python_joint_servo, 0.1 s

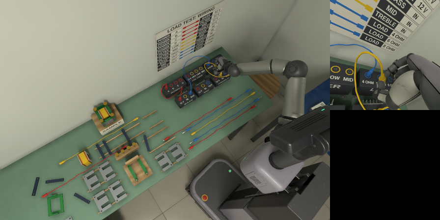R joints 133 45 14 99 46 36 -53, 591 -330 159, 30 8 -95, 73 -66 17, 1, tips 16 29 91, 16 48 92, 6 38 52, -8 36 47. Torso joints 797. Base. Camera 224 442 1329, 28 -28 -92, -68 -73 1
arm.servo_j([2.326, 0.782, 0.243, 1.731, 0.810, 0.626, -0.919])
arm.gripper.move(0.001)
arm.move_thumb(0.016, 0.029, 0.091)
arm.move_index(0.016, 0.048, 0.092)
arm.move_middle(0.006, 0.038, 0.052)
arm.move_ring(-0.008, 0.036, 0.047)
torso.move(0.797)
base.move(0.000, 0.000, 0.000)

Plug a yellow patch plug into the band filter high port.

arm.servo_j([2.195, 0.751, 0.395, 1.629, 0.829, 0.626, -0.735])
arm.gripper.move(0.000)
arm.move_thumb(0.018, 0.045, 0.081)
arm.move_index(0.019, 0.031, 0.080)
